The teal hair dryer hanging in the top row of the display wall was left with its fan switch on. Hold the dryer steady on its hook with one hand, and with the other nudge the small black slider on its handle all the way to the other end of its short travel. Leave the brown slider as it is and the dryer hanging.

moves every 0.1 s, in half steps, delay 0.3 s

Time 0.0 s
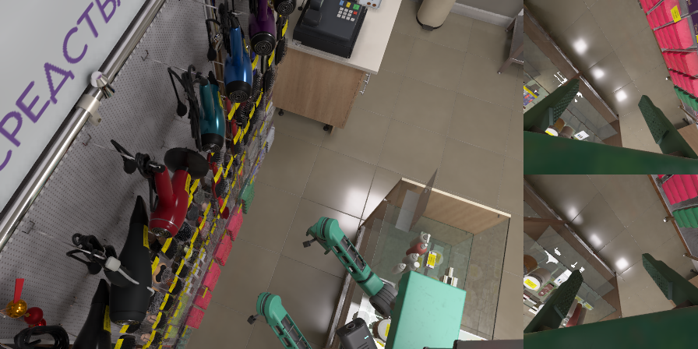C566 R569944360497600500432498573104e631914295 L512944287500600501465499594104e567903214

hold
B501498500
B504492500
B507484500
B511475500
B515468500
B518461500
B520455500
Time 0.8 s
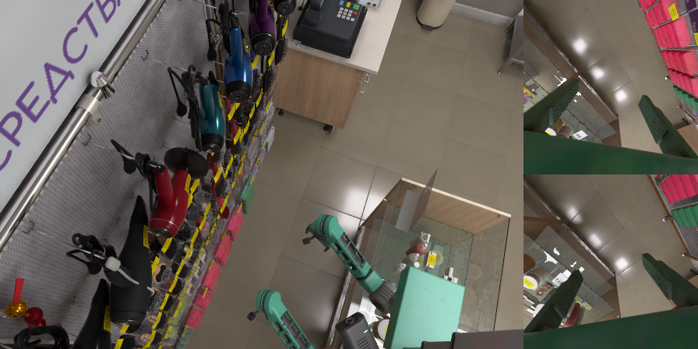C566 R569944364497600500432498573104e630914298 L512944292500600501465499594104e567903217

B523449500
B525445500
B526441501
B527439501
B528437500
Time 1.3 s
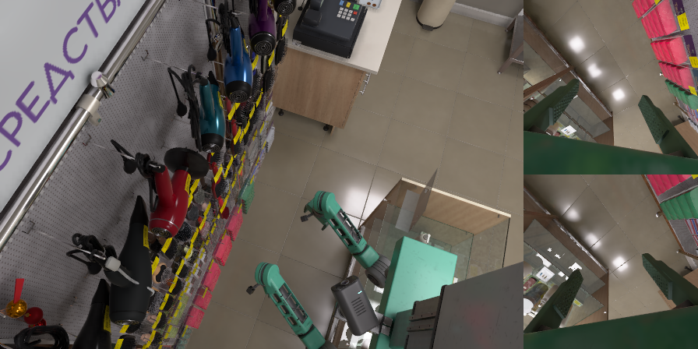C566 R568944391498600500432498573104e629914323 L511944318500600501465499594104e566903242

B528437500
B528439500
B528440500
B526442500
B524446501
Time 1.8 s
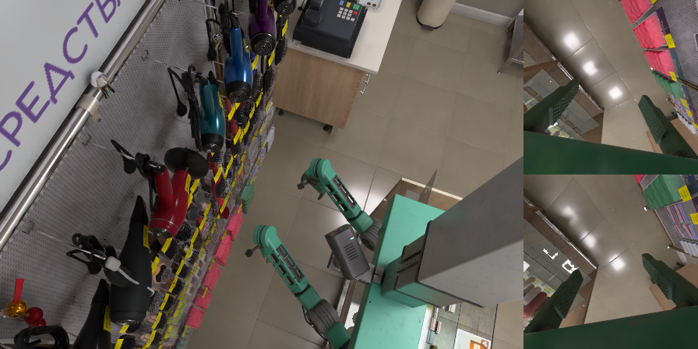C566 R566944428497600500432498573104e627914360 L509943356500600501465499594104e564903278

B522451501
B520457500
B517463500
B513470500
B510477500
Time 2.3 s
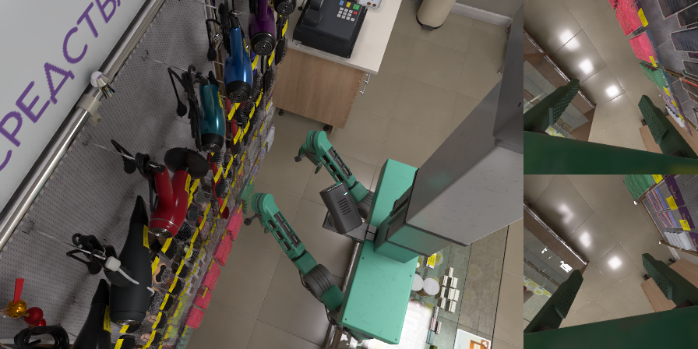C566 R564944461497600500431498573104e625914393 L507943389500600501465499594104e562903312

B507485500
hold
hold
hold
hold
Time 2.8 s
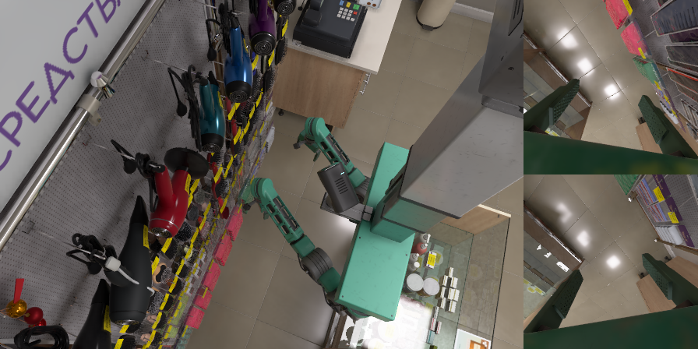C566 R563944475498600500431498573104e624914410 L506943403500600501465499594104e561903329

hold
hold
hold
hold
R500494500 L500494500
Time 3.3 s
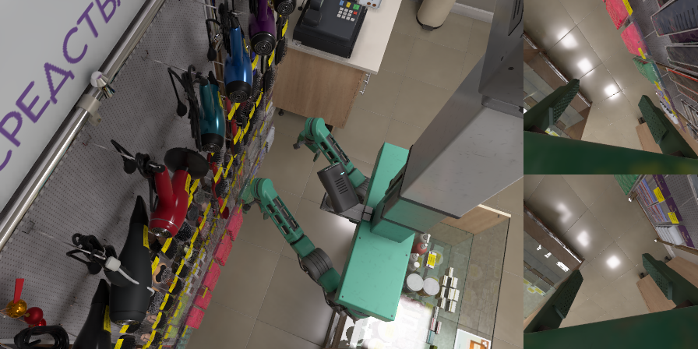C566 R563944475497600500431498573104e624914410 L506943402500600501465499594104e561903329

R500482500e500482500 L500482500e500482500
R500468500e500468500 L500466500e500468500
R500452500e500456500 L500452500e500456500
R500446500e498450501 L500448500e498452501
R500446500e498448501 L500448500e500448500
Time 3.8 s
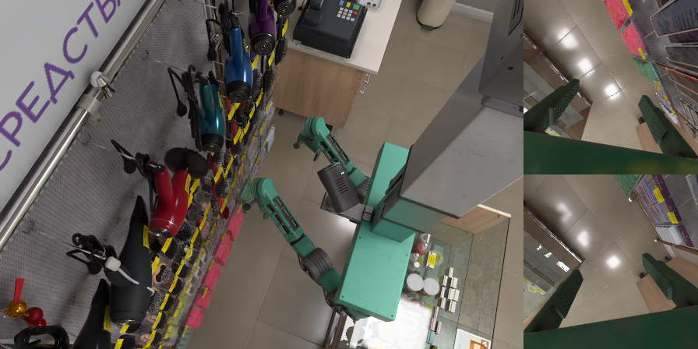C566 R563941475498600500431498573104e624913410 L506941402500600501465499594104e561902329

R500450500e500450500 L500450500e500448500
R500454500e500452500 L500452500e500452500
R500454500e500452500 L500452500e500454500
R500456500e500454500 L500454500e500454500
R500454500e500454500 L500454500e500454500
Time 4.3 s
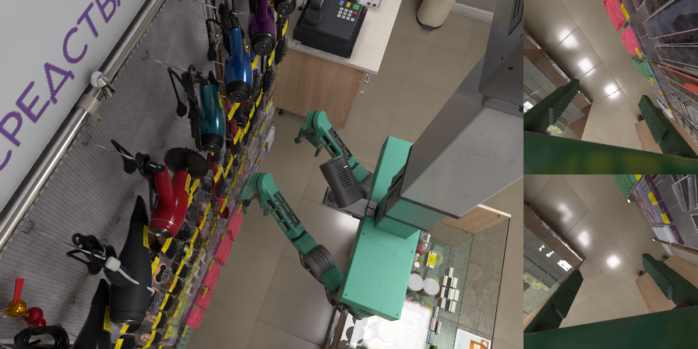C566 R563930475497600500431498573104e624901410 L506930402500600501465499594104e561890329

R500454500e500454500 L500456500e500454500
R500454500e500454500 L500454500e500454500
R500458500e500456500 L500458500e500456500
R500466500e502462499 L500466500e500462500
R500480500e502476499 L500482500e501474497
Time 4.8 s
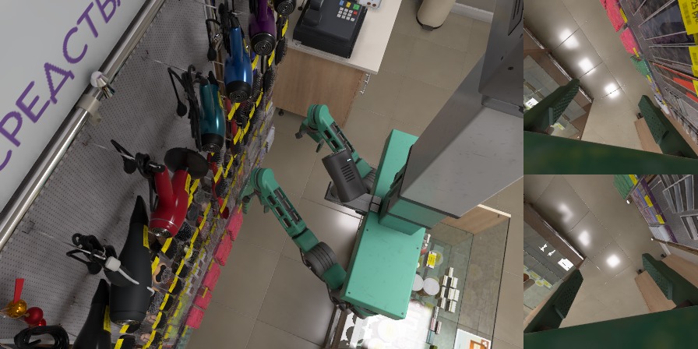C566 R563917475497600500431498573104e624889410 L506917402500600501465499594104e561878329

L500494500e502488499
hold
hold
hold
R500500500
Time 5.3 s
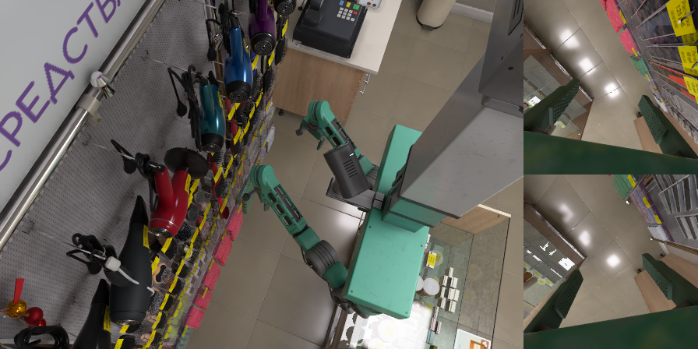C566 R563911475498600500431498573104e624882410 L506911402500600501465499594104e561870329

R499498498 L500496500
R493484497504498502500 L501486497504498502500
R486466493509494506500 L501472494508498505500
R476440485515492512500 L503450486514496507500
R467418479521488517500 L504428483521494510500
R462402475524488522500 L502414482524492511500
R460398471525486524500 L500410481524492511500
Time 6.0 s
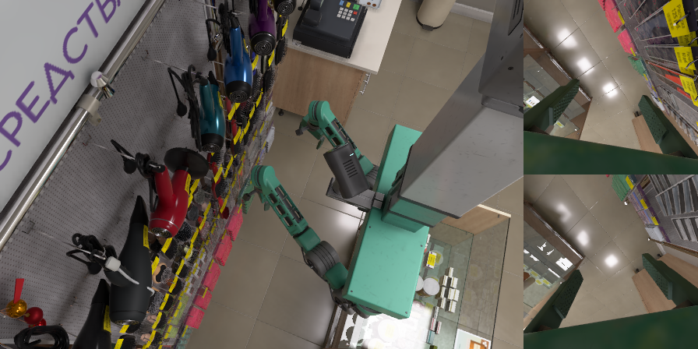C566 R561908474496600503430495572104e625881410 L506908402499600503464496593104e562870327

R460396471526486526500 L498410482525492512500
R460394471525488527500 L496414483527492516500
R462394470524488525500 L497418485525494517500
R460390468523488528500 L496416486525494517500
R462390467521488529500 L496414486527494516500
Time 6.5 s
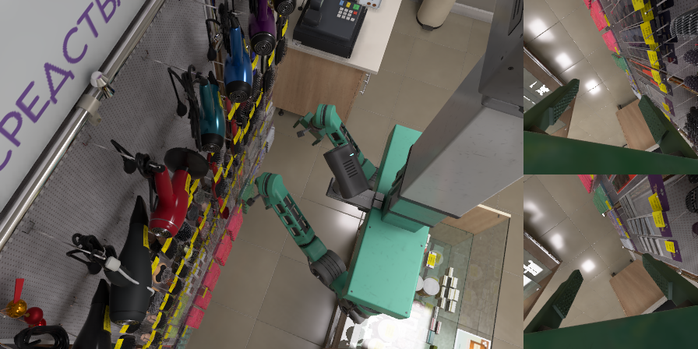C566 R553888469479596519427471562104e626882407 L506890398490597520460477589104e567870319

R464392466520488530500 L495414484527492516500
R464390466519488529500 L494410483527492516500
R464388464520488530500 L492408484525494517500
R464388464518488531500 L491408482524494515500
R466386462515488531500 L492406481524494515500
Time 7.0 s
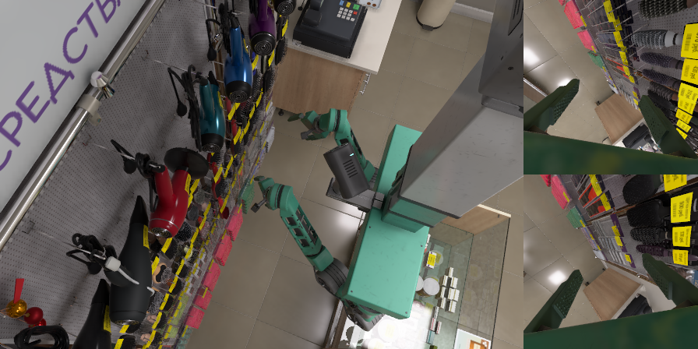C566 R543858460452581535432441544104e623882408 L505867394473586543461450577104e572872312

R466386462515488531500 L492404481524494515500
R467384460514488532500 L491402482524494515500
R468384459514488532500 L490402480524492515500
R470384458511488531500 L490402480524494515500
R470384458510488530500 L490400480523494516500
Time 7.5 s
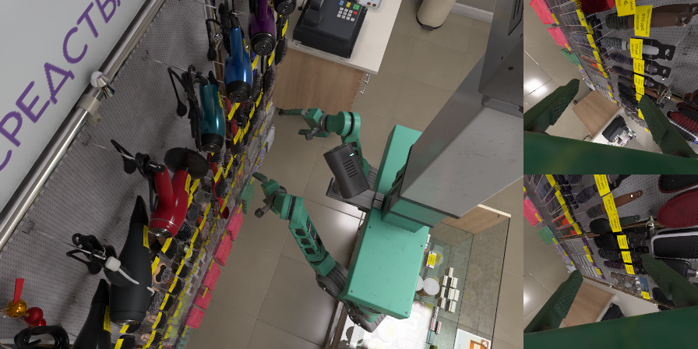C566 R534830451430560540447420527104e614878410 L503844389460571558465429562104e571872310

R470384458509488528500 L488400482521494515500
R472382456507488529500 L488400482521494515500
R473384455506488527500 L489400479521494515500
R473384455505488526500 L487400477520494516500
R473386455504488524500 L487400480519494514500
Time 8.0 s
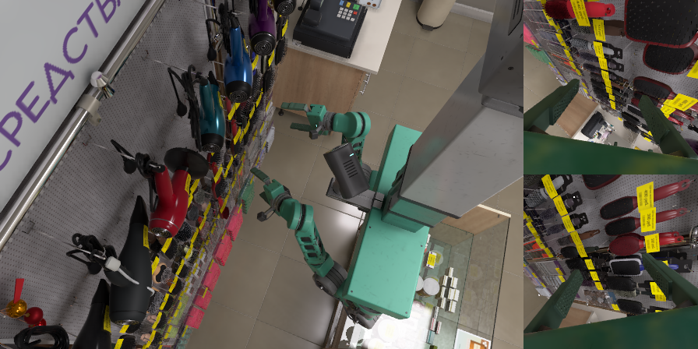C566 R526801441414536536467407515104e602870411 L501819384448552568472415544104e567869311

R473384455503488522500e411440498 L486400478519494514500
R473386455501488521500 L487400480519494514500
R472380454500488519500 L486400478516494513500
R474380453500488514500 L486400478515494512500
R475388454499490513500 L486402478515494512500
